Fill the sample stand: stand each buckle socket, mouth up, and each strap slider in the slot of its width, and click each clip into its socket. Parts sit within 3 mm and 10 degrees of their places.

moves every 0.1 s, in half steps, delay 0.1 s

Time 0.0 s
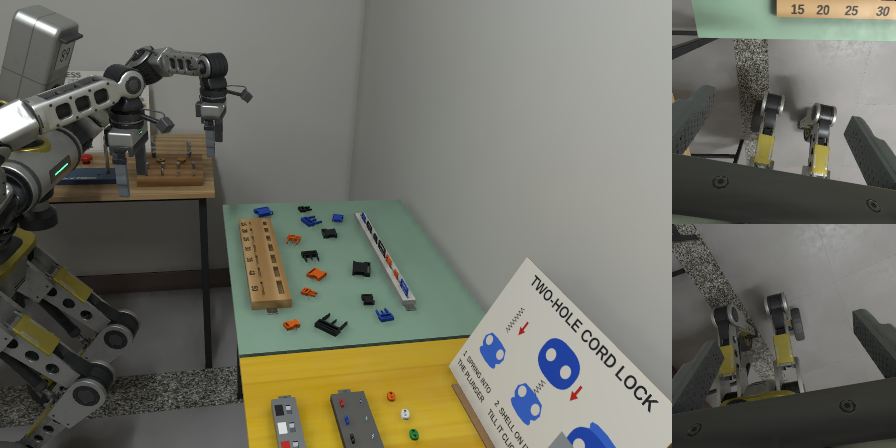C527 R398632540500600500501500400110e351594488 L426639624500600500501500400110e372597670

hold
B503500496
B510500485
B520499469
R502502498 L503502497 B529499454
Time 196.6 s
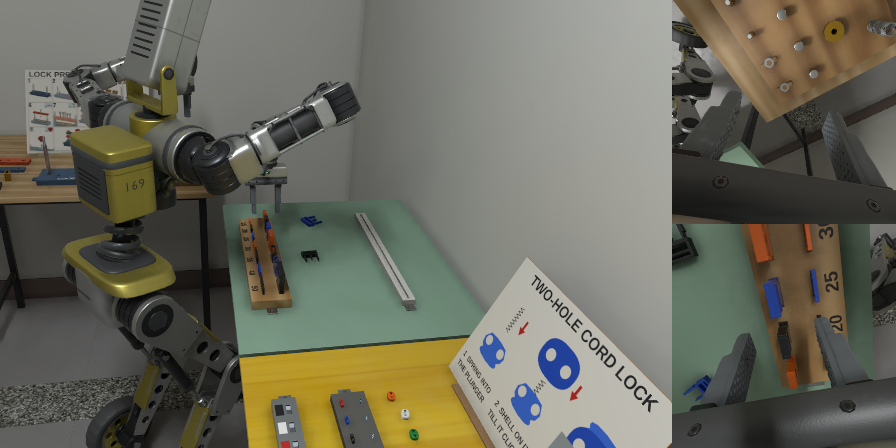C527 R466675608505598481403501475054e505589570 L381647707500600500553500585070e320617677

R605512468461494489500e506512499
R597540470463494490500e507530514
R579554475469494491500e515556516
R555552482479496493500e513558513
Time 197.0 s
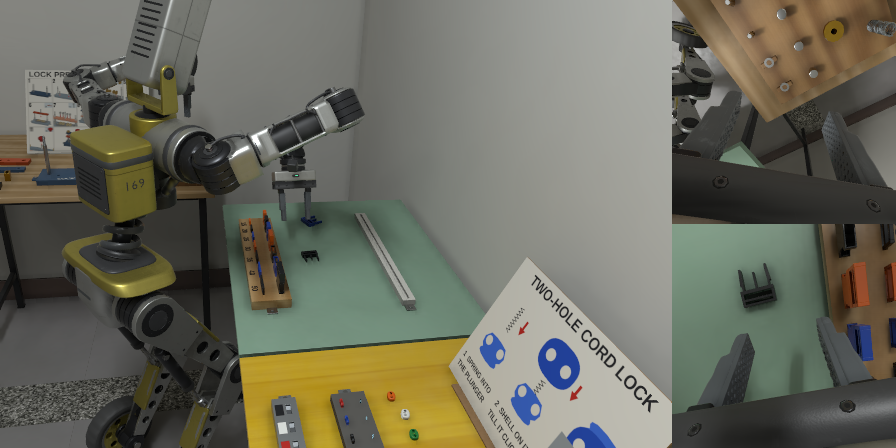C527 R486681602512590457404500471054e508595570 L381647707500600500553500585070e320617677

R535538489487498495500e511544507
R517518496e505524503
hold
hold
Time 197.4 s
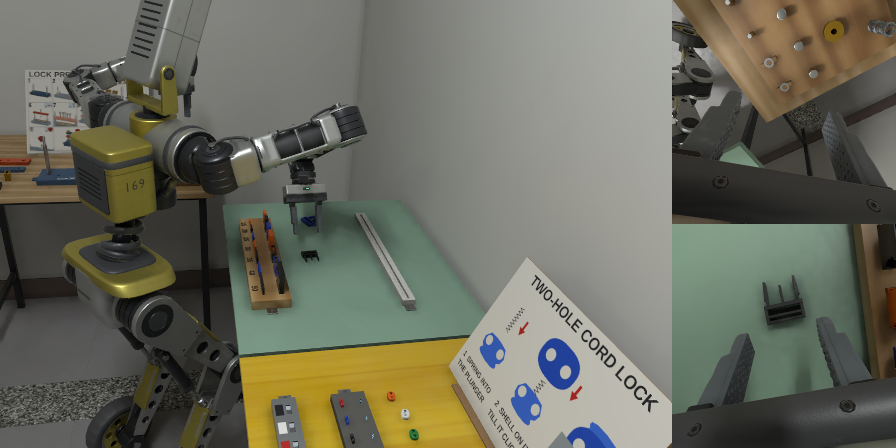C527 R491686600514586452404500470054e509601571 L381647707500600500553500585070e320617677

R498500502
hold
hold
R500506498
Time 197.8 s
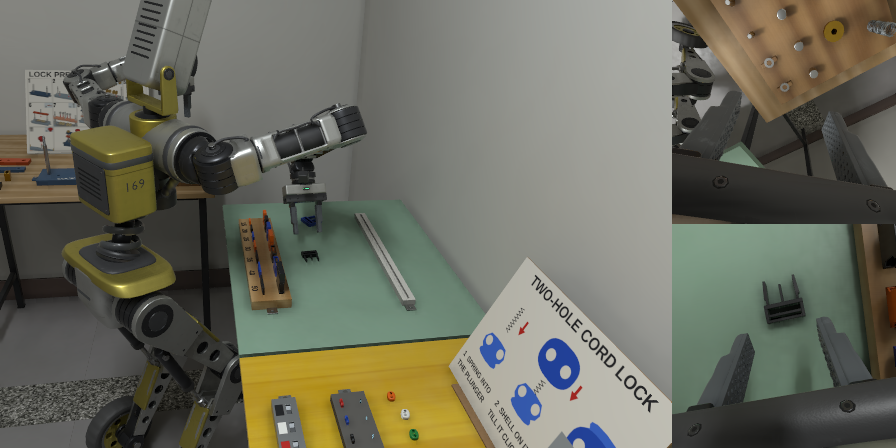C527 R491686600515587452404500470054e509601571 L381647707500600500553500585070e320617677

R501514494
R503528486e510524492
R505538479e516536483
R507542477e514536485
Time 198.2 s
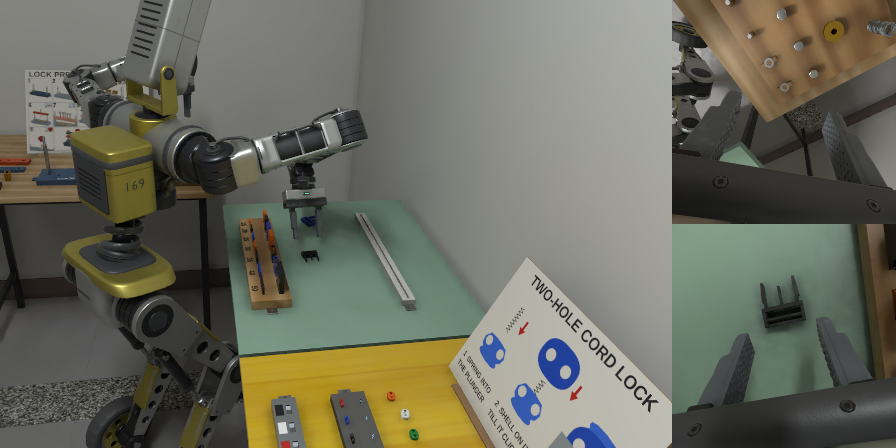C527 R491692598515587452404500470054e511606570 L381647707500600500553500585070e320617677

R507538479e508530492
R506528483e506522493
R503518488e506518491
R501510496e503514497
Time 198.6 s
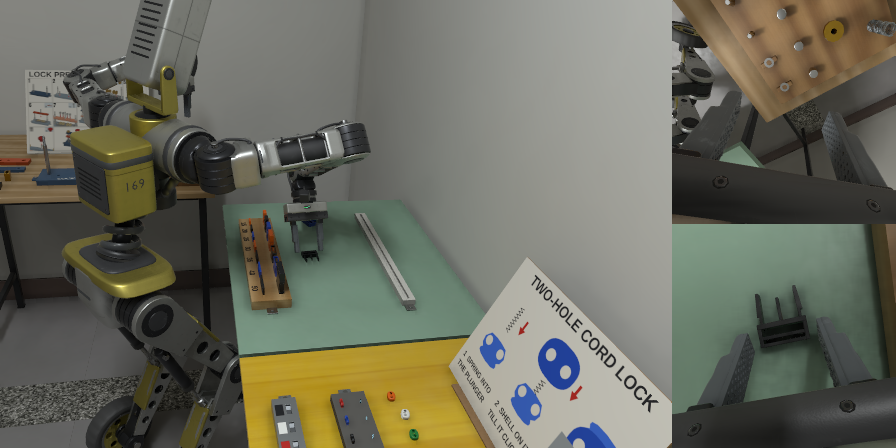C527 R493698594515587452404500470054e513611567 L381647707500600500553500585070e320617677

hold
hold
R500498500500498500460
R500498500500498500460
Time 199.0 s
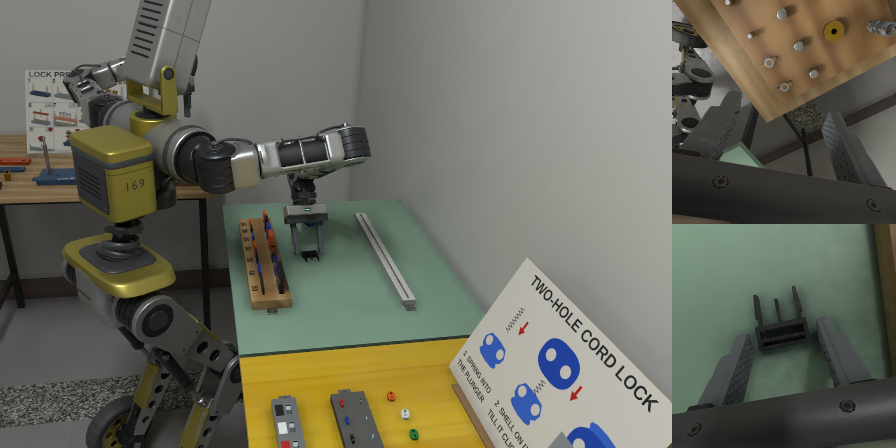C527 R492698594515587452405500470052e513611567 L381647707500600500553500585070e320617677

R500500500500500500460
R500500500500500500490
R500500498500500500490
R500500498500500500490
hold
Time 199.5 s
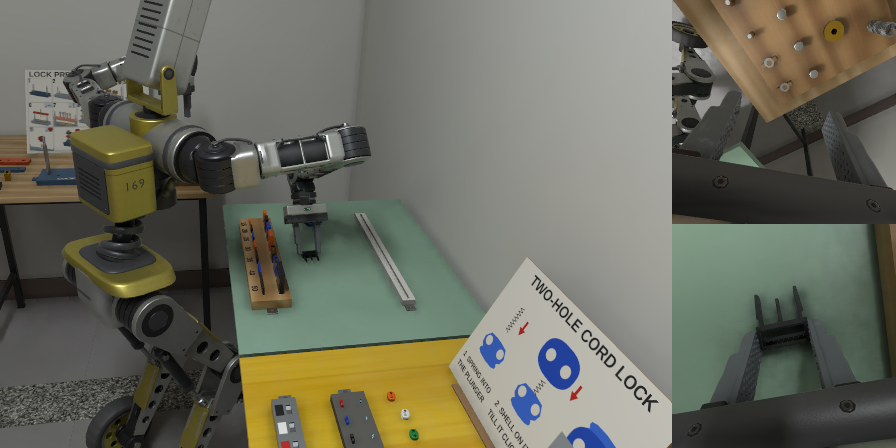C527 R493698594515587452405500470040e513611567 L381647707500600500553500585070e320617677

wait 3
R500488502
R499474504
R497456505500498502500
R493446505500494508500
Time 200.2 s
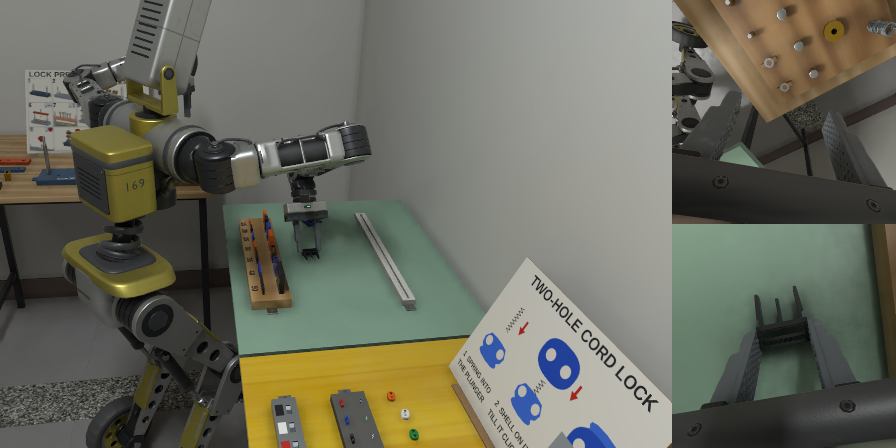C527 R492695594515587452405500470040e513609566 L381647707500600500553500585070e320617677

R486454497502486521500
R480468487504474536500
R472476477509462551500
R465476472515452563500
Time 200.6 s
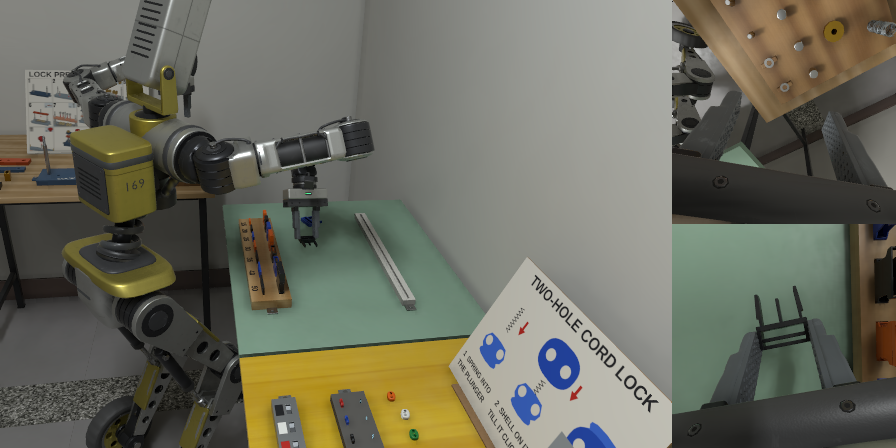C527 R489686593505590456412483456040e515606556 L381647707500600500553500585070e320617677

R460474467520444568500
R458472466526440569500
R456472466534440569500
R456472466538440568500
